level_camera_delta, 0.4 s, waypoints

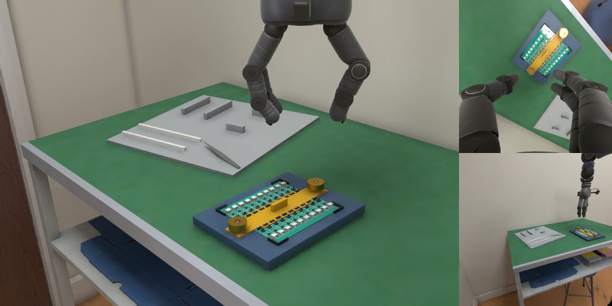R 87 252 694, 0 100 -1, -97 0 23, 63, tips 0 -44 177, 15 42 178, -15 42 178. Camera 1189, -2 41 91, 100 5 0

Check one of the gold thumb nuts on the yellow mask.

done
